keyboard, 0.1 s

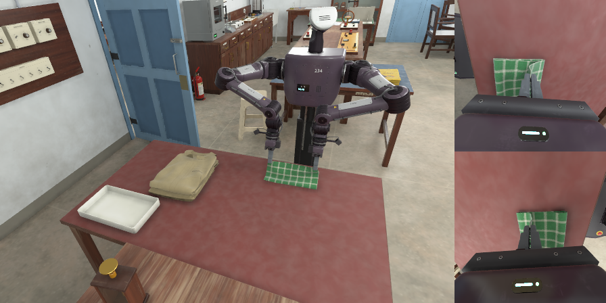R 168 841 1166, -10 96 -25, 33 27 90, 2. L 384 842 1086, -10 96 -26, -33 -27 -90, 2. Base. Camera 932, -4 55 83, 100 7 0

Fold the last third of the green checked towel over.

R> d2 f6 w6 k1 x2 L> d2 f5 w6 k1 j1 x2
